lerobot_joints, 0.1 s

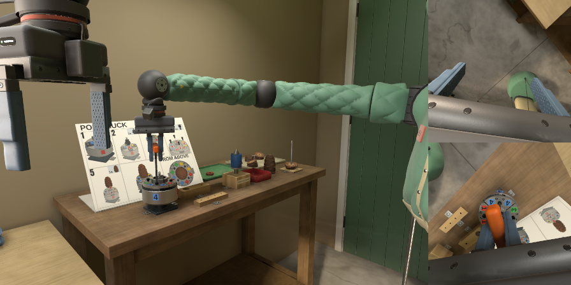R joints 95 16 -89 80 -86 92 122, 864 77 176, 1 0 -100, 85 52 1, 15. L joints -22 122 20 100 118 -80 19, 705 566 295, 0 0 -100, 0 -100 0, 110. Torso joints 625. Base. Camera 447 827 350, 30 -94 -16, -95 -30 -1
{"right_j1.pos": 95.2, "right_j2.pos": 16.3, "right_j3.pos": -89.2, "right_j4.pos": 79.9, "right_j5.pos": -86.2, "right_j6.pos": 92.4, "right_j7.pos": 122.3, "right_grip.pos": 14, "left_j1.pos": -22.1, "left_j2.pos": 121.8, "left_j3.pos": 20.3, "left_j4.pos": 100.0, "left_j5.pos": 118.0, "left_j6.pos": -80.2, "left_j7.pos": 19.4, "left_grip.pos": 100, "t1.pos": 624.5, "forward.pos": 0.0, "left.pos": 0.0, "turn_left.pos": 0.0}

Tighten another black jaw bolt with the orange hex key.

{"right_j1.pos": 95.6, "right_j2.pos": 16.1, "right_j3.pos": -89.5, "right_j4.pos": 79.4, "right_j5.pos": -85.5, "right_j6.pos": 92.8, "right_j7.pos": 141.5, "right_grip.pos": 0, "left_j1.pos": -22.1, "left_j2.pos": 121.8, "left_j3.pos": 20.3, "left_j4.pos": 99.9, "left_j5.pos": 118.0, "left_j6.pos": -80.2, "left_j7.pos": 19.4, "left_grip.pos": 100, "t1.pos": 624.6, "forward.pos": 0.0, "left.pos": 0.0, "turn_left.pos": 0.0}
